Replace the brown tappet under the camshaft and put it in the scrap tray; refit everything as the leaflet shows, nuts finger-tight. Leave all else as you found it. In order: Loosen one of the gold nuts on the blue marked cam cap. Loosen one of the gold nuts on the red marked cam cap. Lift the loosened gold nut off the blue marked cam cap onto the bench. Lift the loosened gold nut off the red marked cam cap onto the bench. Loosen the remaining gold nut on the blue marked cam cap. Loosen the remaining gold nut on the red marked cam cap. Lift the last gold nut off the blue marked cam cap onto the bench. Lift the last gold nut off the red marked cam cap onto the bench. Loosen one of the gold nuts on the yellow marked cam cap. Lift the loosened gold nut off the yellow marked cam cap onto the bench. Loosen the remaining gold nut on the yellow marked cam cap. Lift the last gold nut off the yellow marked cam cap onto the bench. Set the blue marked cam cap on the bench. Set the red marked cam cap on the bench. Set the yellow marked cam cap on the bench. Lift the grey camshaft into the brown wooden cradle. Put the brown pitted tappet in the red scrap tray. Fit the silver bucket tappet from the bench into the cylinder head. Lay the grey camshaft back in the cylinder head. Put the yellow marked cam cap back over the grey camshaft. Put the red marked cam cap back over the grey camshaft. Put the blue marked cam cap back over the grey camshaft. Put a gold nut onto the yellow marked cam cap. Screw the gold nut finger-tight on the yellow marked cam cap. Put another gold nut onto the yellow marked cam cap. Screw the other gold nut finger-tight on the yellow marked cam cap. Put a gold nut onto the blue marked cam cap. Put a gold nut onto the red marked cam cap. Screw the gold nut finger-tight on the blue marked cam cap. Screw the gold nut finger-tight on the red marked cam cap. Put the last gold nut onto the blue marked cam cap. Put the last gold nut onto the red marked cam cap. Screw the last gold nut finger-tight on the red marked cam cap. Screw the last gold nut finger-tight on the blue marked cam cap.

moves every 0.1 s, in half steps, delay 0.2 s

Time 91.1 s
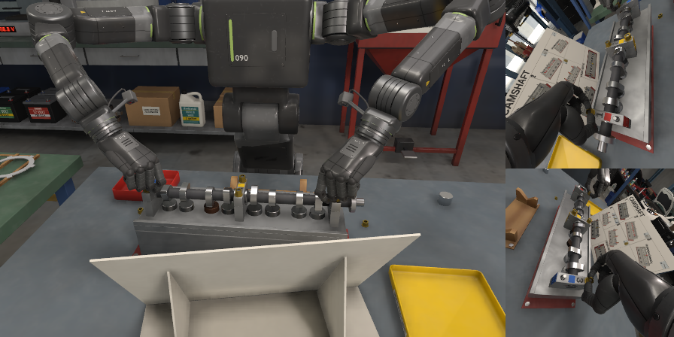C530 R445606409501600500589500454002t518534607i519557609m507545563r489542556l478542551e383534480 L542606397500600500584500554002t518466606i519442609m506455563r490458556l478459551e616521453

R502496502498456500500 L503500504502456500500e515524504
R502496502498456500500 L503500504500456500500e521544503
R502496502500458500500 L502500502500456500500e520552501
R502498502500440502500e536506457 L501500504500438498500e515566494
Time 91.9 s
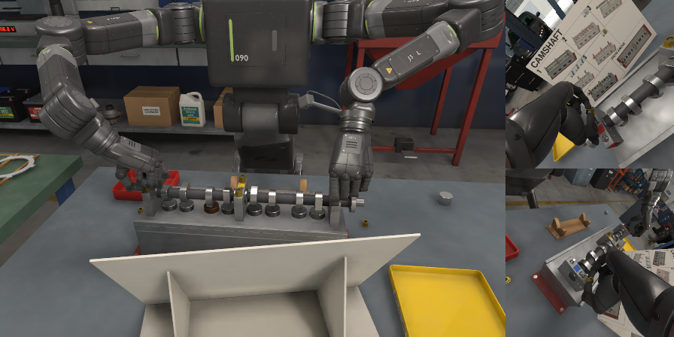C530 R445606410500600500595500533002t518534607i519557609m507545563r489542556l478542551e392540468 L543606398500600500519500598002t518466606i519442609m506455563r490458556l478459551e617528452

R503498504500388502500i504480484r500501500e581498446 L501500504502386500500
R501498504500386502500 L501500504502386500500e406504446
R501498504498386502500 L501500504502386498500
R501498504498388502500e551488473 L499498504502386498500e418516461
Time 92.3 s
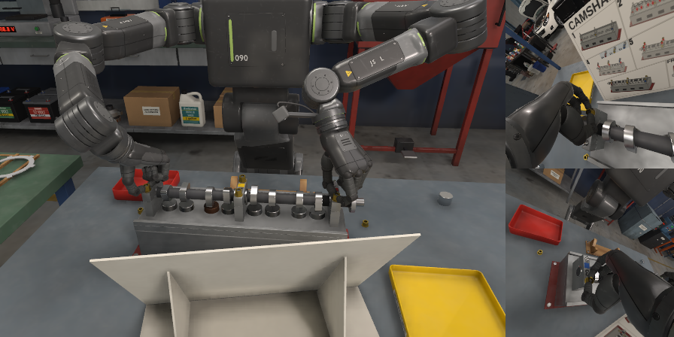C530 R446606410500600500545500589002t518534607i519557609m507545563r490542556l478542551e408542455 L543606398499600500445500584002t517466606i519443609m506455563r490458556l478459551e604531441

R501496504500388502500 L499500504502386500500e423512470
R500496502500414502500 L499498504502412500500e441498480
R502496502500456502500 L499498504502454500500
R502498502498486502500 Lt504481489r500499500
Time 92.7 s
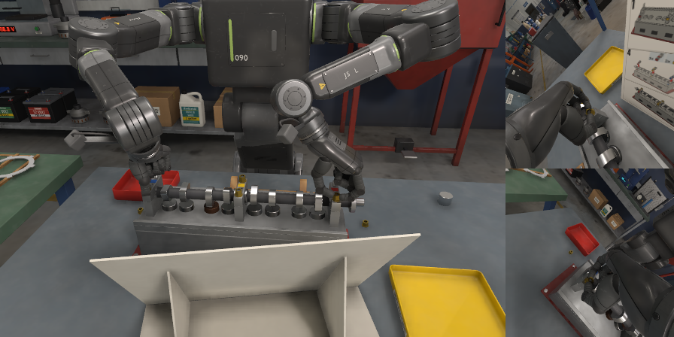C530 R445606411500600500472500596002t519534607i519557609m507545563r490543556l478542551e418539450 L543606399500600499403500524002t517466606i519443609m506455563r490458556l478459551e588533433

hold
hold
R502498500498504500500t501514492i503485490 L500498502502502502500t502486493i502514491
R502498500498510500500t500504498i501495497 L500498502502510500500t500496498i500505497
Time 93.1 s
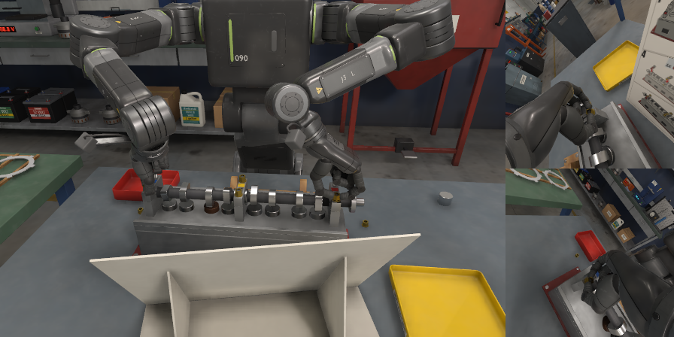C530 R445606411500600500461499592002t519534607i519557609m507545563r490543556l478542551e419538450 L543606399500600499401500512002t518466606i519443609m506455563r490457556l478459551e584532432

R502498500498528500500t500499500i500501500 L502498500500528500500t500501500i500499500
R502498500498552500500t500498500 L502500500500550500500t499502500
R502498500498582500500t500497500i500502500e483514506 L502500500500580500500t499503500i500498500e543478520
R502498500500606500500t500497500i500502499 L504498499500606500500t500503501i500497500
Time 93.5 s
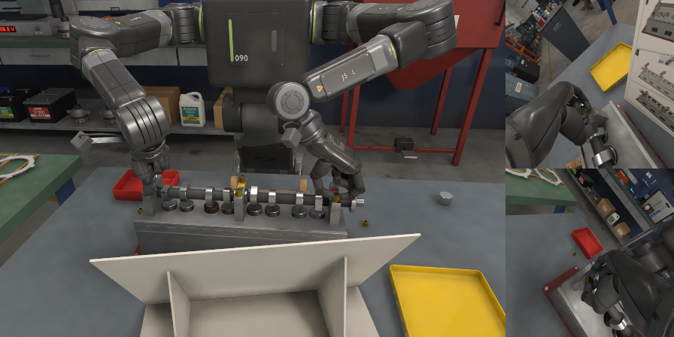C530 R446606411500600500472500596003t519533607i519558609m507545563r490543556l478542551e419538450 L543606399500600500403500524003t518467607i519442609m506455563r490457556l478459551e585532433

R500498498500618500500t500495500i499507499m500499502r500499502l500499501e449510527 L502498502500620500500t499505500i499494500m500501502r500501502l500501501e582474539
R498498498500622500500t500498500m500499506r500500504l500499502 L502498502500622500500i499495499m500501506r500502503l500501503
R498496500500622500500t499500499i499504499m500500507r500499504l501498505e420500551 L500498500500622502500m500500507r500502507l501502506e592490556
R498498500500622498500i500500499m500500506r500498506l501499503 L500496500500620502500t500499499m500500506
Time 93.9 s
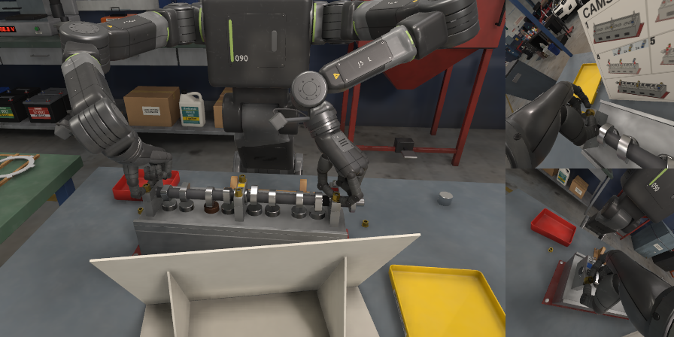C530 R446606410499600500542500591010t519529607i518563608m507544564r490542557l478542551e412541453 L543606398500600500443500582010t517471607i518437609m506456564r490458557l478459551e596527438

R498498500498620498500t499501500m500500506r500498505l501498505e411492573 L500496500500620502500t501498500m500500506r500501503e581496562
R496498501498614498500i500499500r500499504 L500498500500616500500r500500502l500500502e557484551
R496498503500594498500l500499504 L500498498498594502500i500501500r500500502l500500502e529474532
R496498503500570498500r500500502l500500502 L500496498498570502500t500499500r500500502
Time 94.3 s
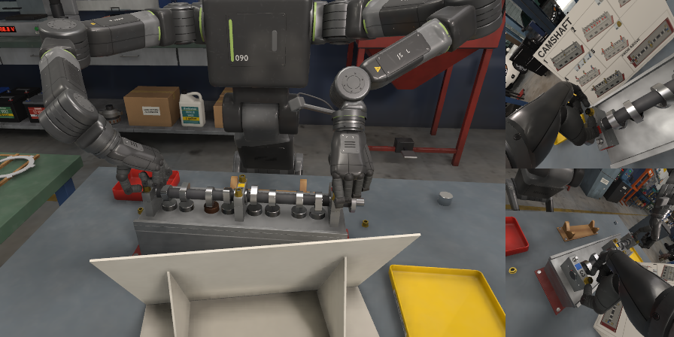C530 R446606409499600501595500531010t518529606i518565608m507544572r490540563l478540556e396541464 L543606398501600501520499598011t517471606i518435608m506456572r490459563l479461557e613526449

R498500502498554500500 L500498500500554502500m500500501r500500502l500500502
R498498500498550500500 L500498498500550502500
R500498502498550500500m500500501 L500496498500548502500e498492500
R498498502500550500500 L500496500498550500500e510528501
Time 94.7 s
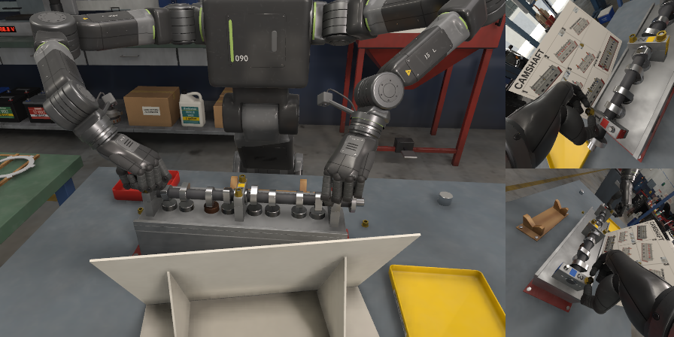C530 R445606409500600501599500487009t517529607i518564608m507544573r490540566l478539559e386538475 L543606398501600501561499580009t518471607i518436608m506456574r490460565l479461559e617521453

R499498504500552500500 L500498502498552500500e521556503
R498496502500552500500e492464517 L500500502500554500500
R500498502498552500500e501444510 L500498502500554500500
R500496502498552500500 L498496502500554500500
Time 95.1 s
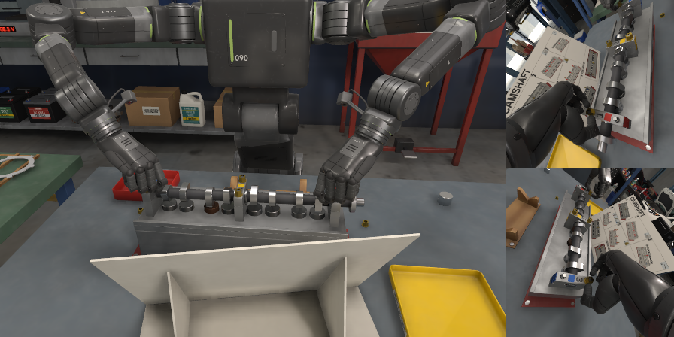C530 R445606409500600501587500450009t517530607i518564608m507544574r490540566l478539559e383534480 L542606397500600500586499551009t518470606i518436608m506456574r490459566l478461560e618524453

R499500504500554500500e510450501 L499500504500554500500
R499496504502554500500e504476501 L496496503500554502500
R501498504502554500500e495506505 L496498503500554502500
R501500504500556500500e492530503 L498498502500556500500
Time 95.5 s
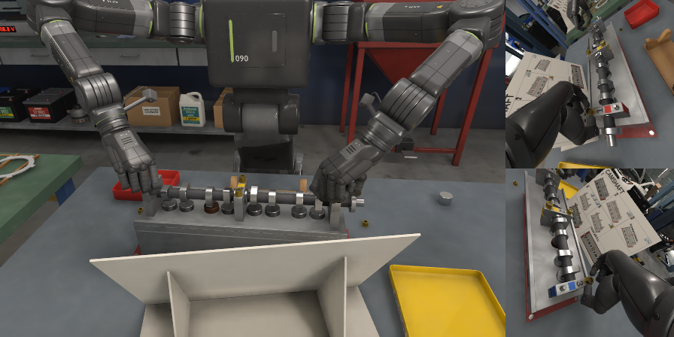C530 R445606409500600500563500423009t517530607i518564608m507544574r490540566l478539559e384524481 L542606397501600500599499517009t518470606i518436608m506456574r490459566l478461560e618533451

R498500502500568500500e486554504 L498500502500568500500
R496496503498586500500 L498498502500584500500
R496494501498600500500 L498498502500598500500
R500498502498612500500 L499500504500612500500
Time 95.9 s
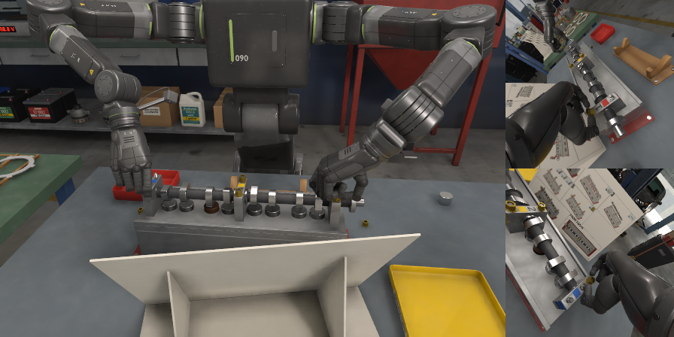C530 R445606410500600501526501404009t517530607i518564608m507544574r490540566l478539559e382529482 L542606398500600501597500474009t518470606i518436608m506456574r490459566l478461560e612537446

R502498502500618500500 L499500504500618500500e400510449
R503498504500622502500e571510416 L499498506498620498500
R503498506500622502500 L501498506498622498500e406494464
R503498508500622502500 L503496506498622498500
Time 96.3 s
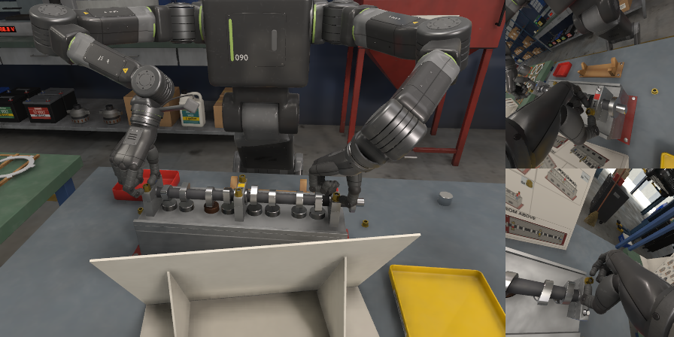C530 R444606410502600500452501412009t517530607i518564608m507544574r490540566l478539559e388534473 L541606398499600500552501415009t518470606i518436608m506456574r490459566l478461560e596541436

R503498508502622502500e580516435 L503496504500622498500e429482483
R505500507504622501500e583490442 L503498504499622496500
R505496503502602502500e573468456 L503498504499602496500
R504496501502558502500 L502498502498558498500
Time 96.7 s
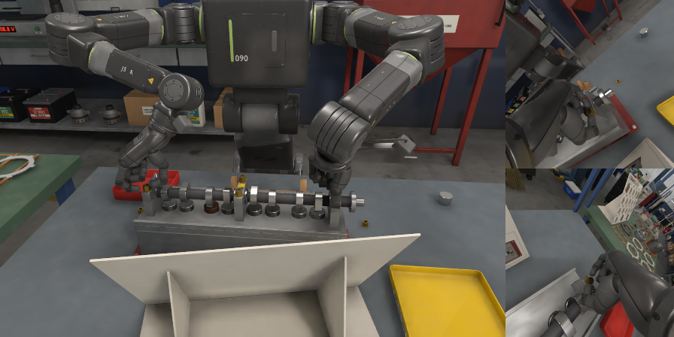C530 R444606411501600499403501476009t517529607i518564608m507544574r490540566l478539559e403537459 L541606399499600500472500404009t518470606i518436608m506456574r490459566l478461560e581539431

R502496502502520500500 L502498502498520498500
R501498504
R498498502500500500500
Rt500502500i500498500 Lt500498500i500502500
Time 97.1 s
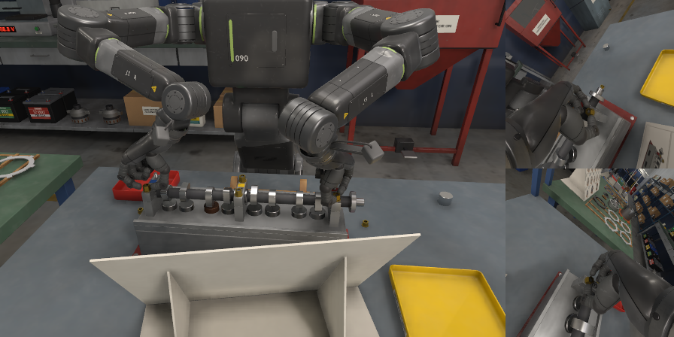C530 R445606411500600500401500512009t517529607i518564608m507544574r490540566l478539559e412533453 L542606399500600500440500420009t518470606i518436608m506456574r490459566l478461560e577536430

R500498502t500505500i500495500 Lt500496500i501505500
Lt500496500
Ri501495500 Lt500496500i501505500
Rt500497500i501495500 Li500505500
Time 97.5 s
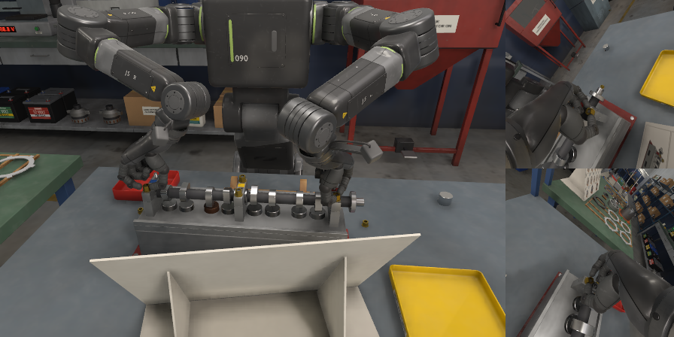C530 R445606411500600500401500512005t517532607i518561608m507544574r490540566l478539559e412533453 L542606399500600500440500420005t518468607i518439608m506456574r490459566l478461560e577536430

Rt500497499i500499500 Lt500501499i500501499
Rt500502498i500497498m500500499r500500499 Lt500497497i500504497m500500498r500500499l501500499
Rt501508496i501493495m500500497r500500497l501500497 Lt501493495i502508495m500500497r500500497l501500497
Rt501511495i502490494 Lt501491495i502509495
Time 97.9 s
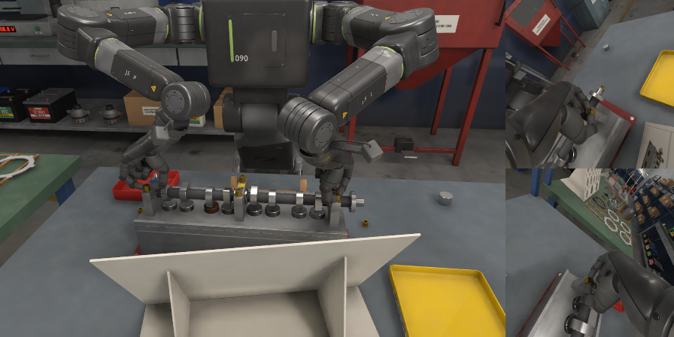C530 R445606411500600500401500512005t517531607i518558608m507544574r490540566l478539559e412533453 L542606399500600500440500420003t518467607i518441608m506456574r490459566l478461560e577536430

Ri502491495m500500497r500500497 Lt501491496i502511495m500500497r500500497
R500498502500498500500t501510496i502489495m500500497r500500497l501501498 L502496502500498500500m500500497r500500497l501500498
R500498502500478500500m500500497l501501498 L500496502500478500500t500490496m500500497l501500498
R498498500500452500500m500500497r500500497l501501498e480482515 L500498500500450500500t501490495i502511494m500500497r500500497l500500498
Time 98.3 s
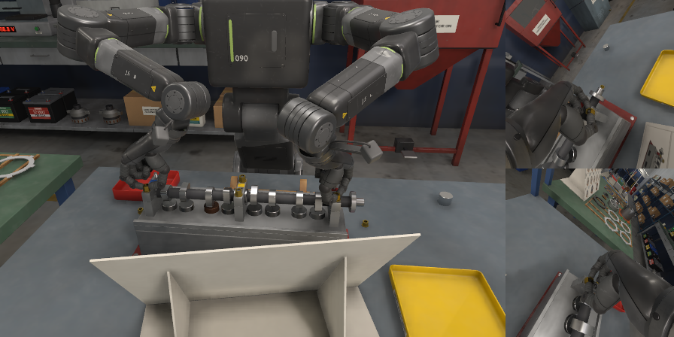C530 R445606411500600500401500512002t518534606i519558607m507544571r490540563l479539556e412533453 L542606399501600500440500420002t518466606i519442608m506456571r490460562l479461557e577536430

R498498500500418500500t501510495m500500497r500501497l500500498 L498498500500418500500m500500497r500500497l500500498
R498500500500394500500e447472540 L498498500498396500500e535514507
R498500498500382500500m500500497r500501497l500500498 L500498498498382500500m500500497r500499497l500499498
R498500498500380500500e422482565 L502498498500378500500
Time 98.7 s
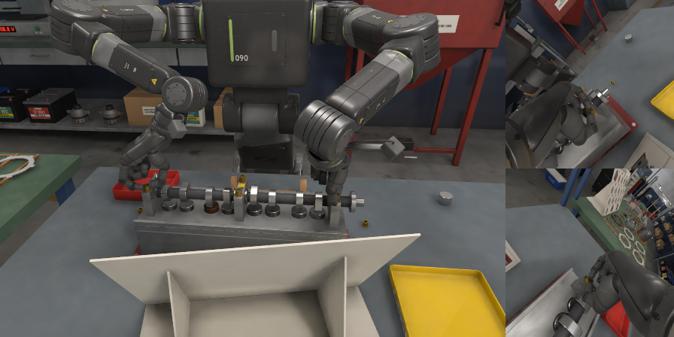C530 R444606411500600500404500473002t517534606i518557608m507544567r490541559l479540554e408530456 L541606399501600500476500403002t518466606i520442608m506456567r490460559l479461554e578539430

R500498498500378498500m500500497r500501498l500501498 L502498498500376502500
R500498498500378498500e426492579 L502498498498378502500m500499498r499499499l500499499e600494541
R502498500500384500500 L504498499498384500500
R502500500500390500500i502490494m500501499r500501499l500501499e456490561 L504498499500390500500
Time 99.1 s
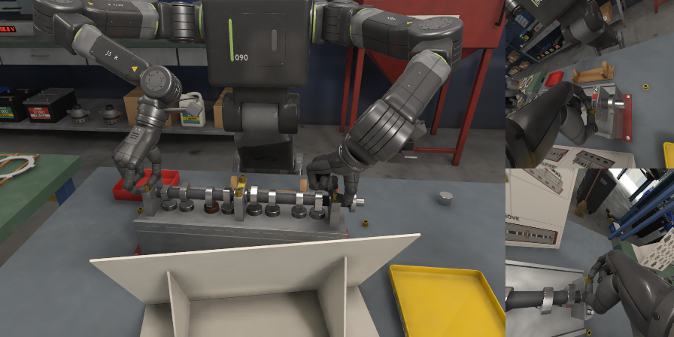C530 R444606410500600501455501411002t517534606i518557608m507544564r490541557l478541552e394527468 L541606398501600500555500416001t518466606i520442608m506456564r490459557l479460552e592541434

R502500500500406498500e477480539 L504498499500406502500t501490495r500499499l500499499
R502500502498430498500 L504498501498426502500
R502500502500446498500e501472508 L502498502498442500500
R502500502500450500500 L502498502500450500500
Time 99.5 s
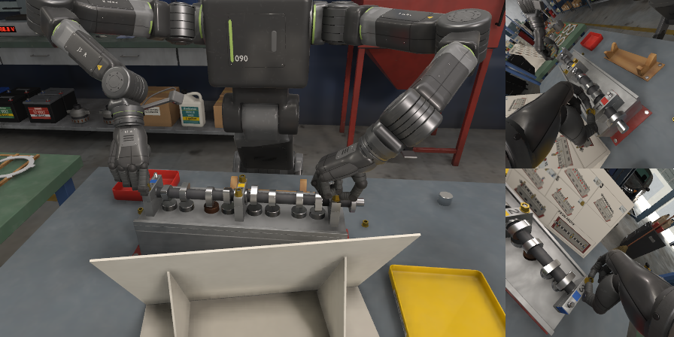C530 R444606410500600501524501403002t517534606i518557608m507545563r490542556l478542551e385524480 L542606397501600501596500472002t518466606i520442608m506455563r490458556l478458551e609539444

R502498502500450500500 L502498502500452500500
R502498500500452500500e496514501 L502498502498450500500e523478523
R502498500500450500500 L503498504498448500500
R502498500500448500500 L503498504500448500500
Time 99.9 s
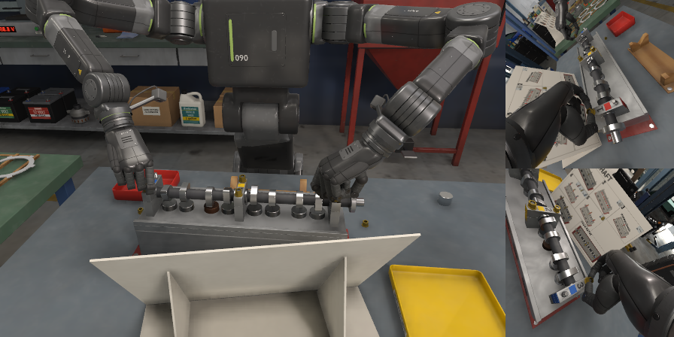C530 R444606409500600501556500417002t517534606i518558608m507545563r490542556l478542551e385519480 L542606397500600501600500507002t518466606i520443608m506455563r490457556l478458551e616537449

R502498500500446500500 L502498502500448500500e506460511
R502498502498446500500 L502500502500448500500
R502498502498448500500 L503500504500448500500
R502498502500446500500 L503500504502448500500e492458503
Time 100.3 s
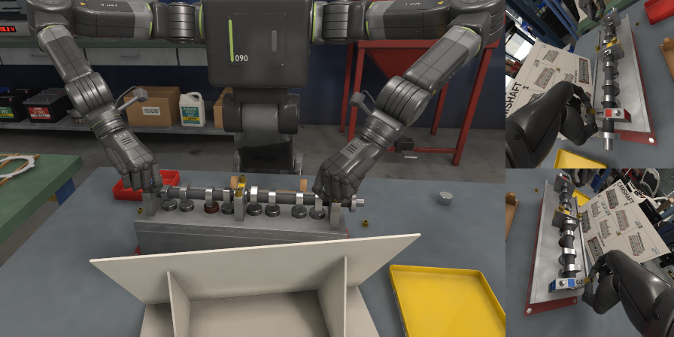C530 R445606409500600501578501437002t517534606i518557608m507545563r490542556l478542551e383528481 L542606397500600500593500537002t518466606i520443608m506455563r490457556l478458551e619531453

R502498502500446500500 L503500504502448500500e498486502
R502498502500444500500 L503500504502446500500e506512503
R502498502500440500500 L503500506500438498500
R502498502500430500500e536516455 L503500506500428498500
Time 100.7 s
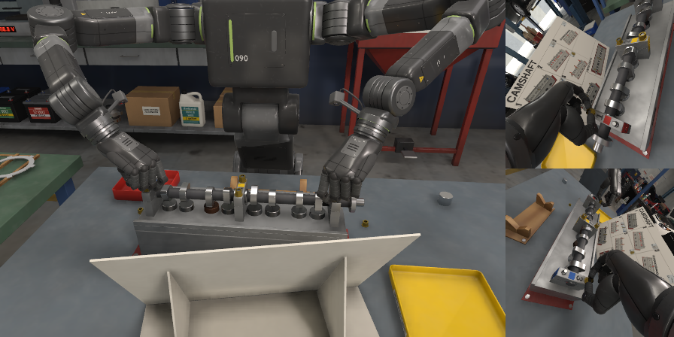C530 R445606409500600500596500474002t517534606i518558608m507545563r490542556l478542551e384535478 L543606397500600501571500570002t518466606i520443608m506455563r490457556l478458551e618523454

R502498502500422500500 L501498504500420500500
R503498504498412500500 L501498504500410500500
R503498504498396500500e573510431 L501498504500394500500e443506451
R503498504500384502500 L501498506500384500500
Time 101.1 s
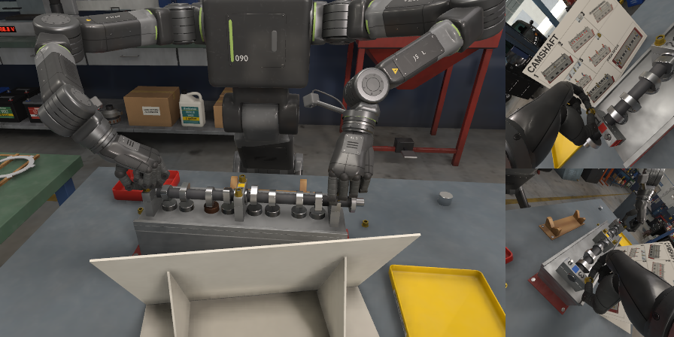C530 R445606409500600500598500522002t518534606i518557608m507545563r490542556l478542551e391539469 L543606398499600500530500595002t518466606i520443608m506455563r490457556l478458551e618527453

R503498504500378502500e593500431 L501498504500378498500e406502434
R503498504500378502500 L499498504502376498500
R501498506500376502500e577488457 L499498504502376498500e404516445
R501498504500378502500 L499498504502376500500
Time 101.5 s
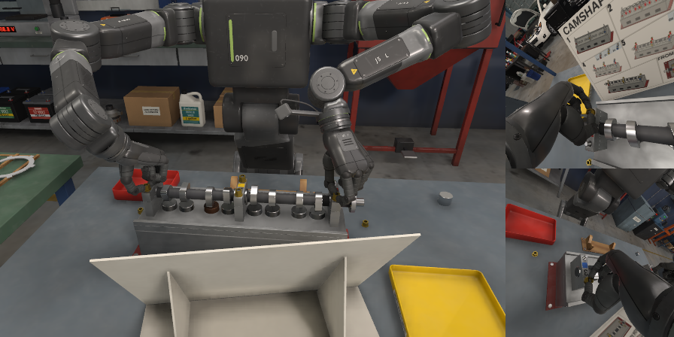C530 R446606410501600500553500585002t518534606i518557608m507545563r490542556l478542551e406541457 L543606398499600499454500589002t518466606i520443608m506455563r490457556l478458551e606529443

R499498504498376502500 L499498504502376500500e416518465
R499498504498402502500 L499498504502400500500e432502475
R500498502499446504500 L498498502502446498500
R500498502 L498498502502482500500
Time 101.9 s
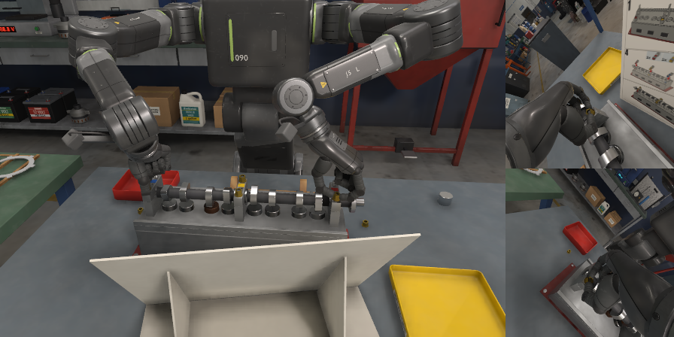C530 R446606411501600500474500597002t518534606i518557608m507545563r490542556l478542551e418538450 L543606399499600499404500526002t518466606i520443608m506455563r490457556l478458551e589532434

hold
hold
R500498502500504500500t501508496i502492496 L500498502502502500500t502493497i501508495
R500498500500510500500t500503499i500497499 L500498502502508500500t501497499i500503498
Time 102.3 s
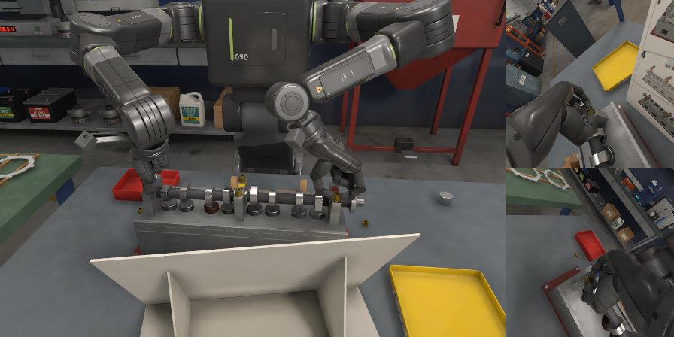C530 R446606411500600500461500592002t518534606i518557608m507545563r490542556l478542551e419537450 L543606399500600498401500512002t517466606i520443608m506455563r490457556l478458551e584531432

R500498500498528500500t500499500i500501500 L500498502502528502500t500501500i500499500
R500498500498550502500t500498500 L502498500502550502500t500502500
R502500500500580500500t500497500i500502500e481512509 L502498500502580500500t500502500i500498500e545478516
R502498500500604500500t500497500i499502499 L502498500502604500500t500503500i500498500
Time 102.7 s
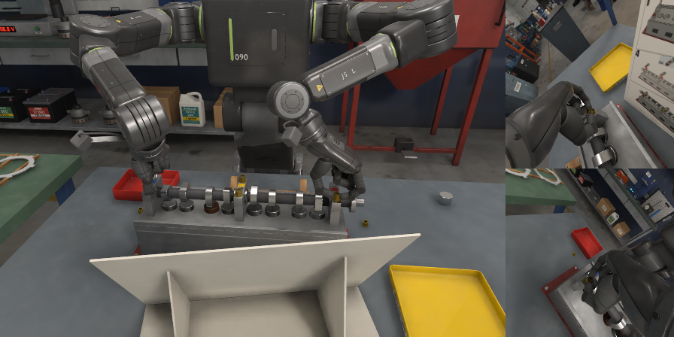C530 R446606411500600500473500596003t518533606i518558608m507545563r490542556l478542551e419537450 L543606399500600499403500524003t518467606i520442608m506455563r490457556l478458551e585531433

R500498498500618500500t500496500i499504500 L502498502502618500500t500504500i500496500e578474538
R498496498500622500500t500499500i499504499e429510542 L502498502500622500500t499504500
R498498500500622500500m500500501 L502498502500622500500t499503500
R498496500498620498500i500502500m500499505r500498503l500499501e410494567 L500498500500620500500t500499500i499498500m500501504r500500503l500501503
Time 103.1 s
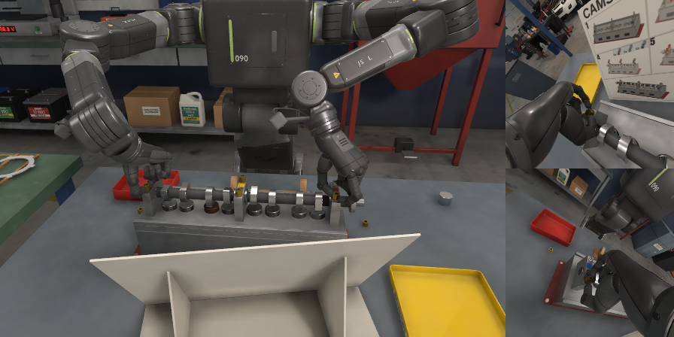C530 R446606410499600500532500595008t518530606i518561608m507545563r490542556l478542551e412540453 L543606398500600500434500575008t518470606i520439608m506455563r490457556l478458551e596527438

R498498500498614498500m500498507r500498506l501498505 L500498500500614502500i498498500m500502507r500501504
R498496500498606498500m500498508r500499505l501497505e427484569 L500496500500606502500m500502508r500502507l501502506e559494550
R498498500500590498500m499500506r500500503l501498506 L500498500498590502500t500499500m500500506l500501503e533482534
R498496500500570498500m499501504r500500505 L500496498498570502500m500499505r500500504l500500503
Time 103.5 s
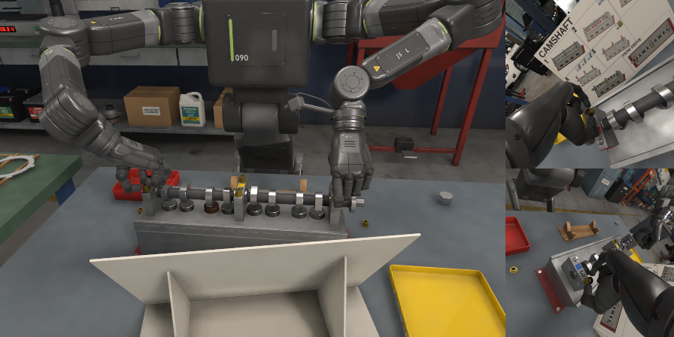C530 R446606409499600501594500533009t518530606i518564608m507543568r490540560l478540553e396540464 L543606398500600501518499598010t518471606i519436608m506457568r490458559l478459553e613525449

R498498502498556498500l500500503 L500498498500556502500r500500502l500500502e497470506
R498498502498548500500m500500502r500499503 L500498498500548502500r500500502
R498498502498548500500r500500502l500500501 L498496500500548500500r500500502
R498498502500550500500l500500501 L500496500500548500500r500500502l501500501e506516501
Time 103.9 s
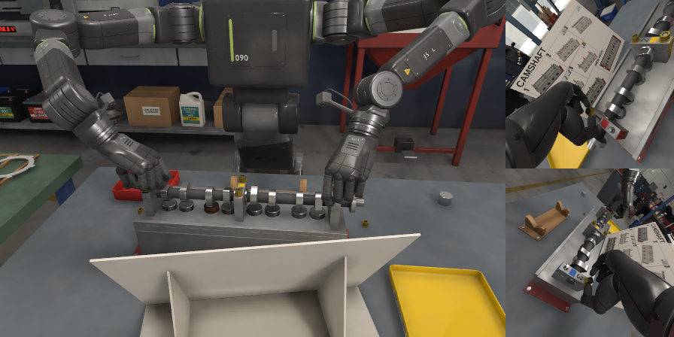C530 R445606409500600501599500486009t518530606i518565608m506544573r490540565l479539558e387537474 L543606398500600501562499579010t518471607i518436608m506456574r490459564l478460558e617521453

R498498502500552500500 L500498500500552500500e521552503
R500498502500552500500 L500500502500552502500
R500496502498552500500e498458512 L500498502500554502500l500501501
R498498502500552500500 L498498502500554500500
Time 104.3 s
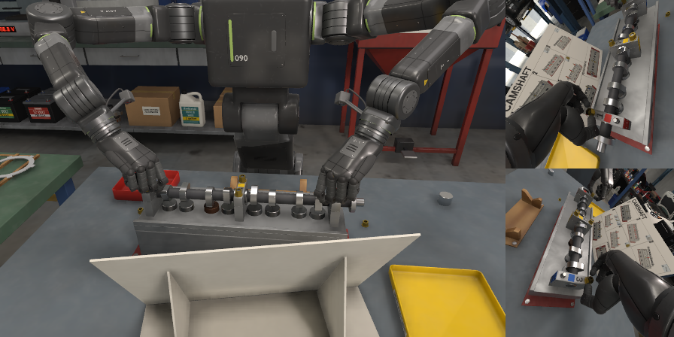C530 R445606409500600501590500457009t518530606i518565608m506543574r490540566l478539559e383534479 L542606397501600501581499558010t518471607i518435608m506456574r490459566l479460559e618523453

R499498504500552500500 L498498502500556500500
R499498504500554500500e510462499 L496498503498556500500
R501498504500554500500e502486502 L498498502498554502500
R501498504500554500500e493518505 L498496502500554500500
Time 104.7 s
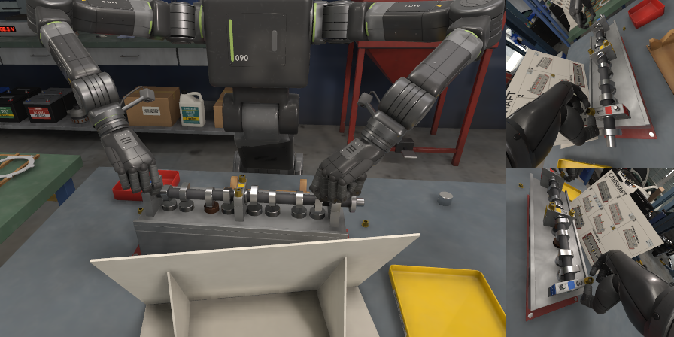C530 R445606409500600500567500425009t518530606i518565608m506543574r490540566l478539559e384525481 L542606397500600501598499520010t518471607i518435608m506456574r490459566l478461560e618532452

R501498504500562500500e488546504 L498498502500562500500
R498498502500580500500 L497498505500578500500
R496498503498596500500 L497500505500594500500
R498496500498606500500e524552456 L499498504500606500500e414512445
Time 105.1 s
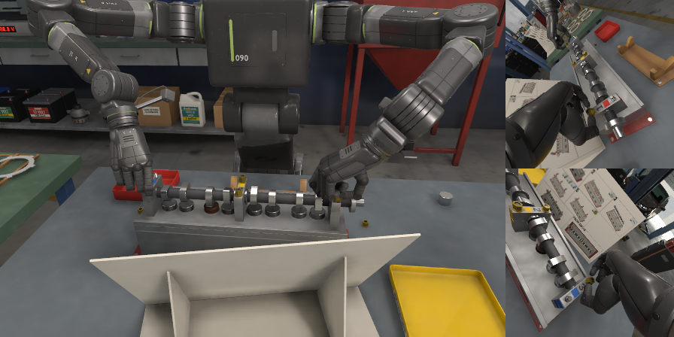C530 R445606410500600501532501405009t518530606i518565608m506543574r490540566l478539559e383526482 L542606398500600500598500480010t518471607i518435608m506456574r490459566l478461560e613537447

R500498502500616500500 L501498504500614498500
R501500506500622500500e564530421 L499498504500620498500e396502452
R501498506500624502500e581502412 L499498504500622498500
R503498506500622502500 L501498504500622498500
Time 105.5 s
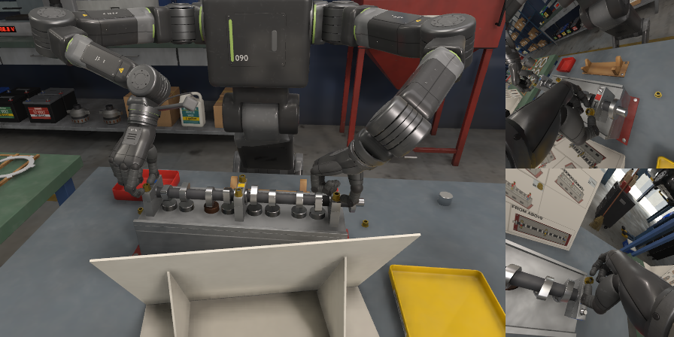C530 R444606410501600500460501409009t518530606i518565608m506543574r490540566l478539559e386536475 L542606398500600500559500420010t518471607i518435608m506456574r490459566l478461560e599540437

R505498505502622502500e585508428 L503498506498624498500e427486480
R505498507504622501500e584488438 L503498506498622498500
R505498505502614502500e585460446 L505496503500614498500
R503496504502576502500e556466468 L505498503500576498500
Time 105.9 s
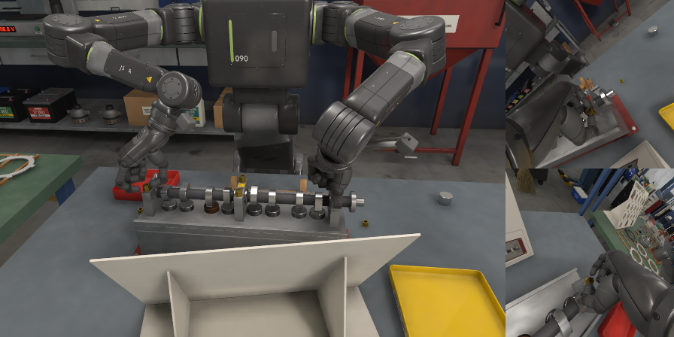C530 R444606410501600499405501468009t518530606i518565608m506543574r490540566l478539559e401538460 L541606399499600500480500402010t518471607i518435608m506456574r490459566l478461560e582540431

hold
R501496504502508500500
R500498502
hold
